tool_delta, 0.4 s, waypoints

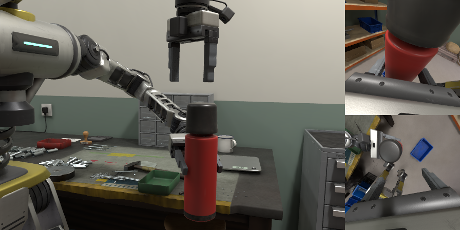R 37 -9 607, -1 100 -1, 61 0 -80, 98. L 70 200 654, 20 35 -92, -98 0 -22, 73. Camera 1112, 0 12 99, 100 -1 0

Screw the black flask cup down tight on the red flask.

R525491525499501488500 L511524523489500504490
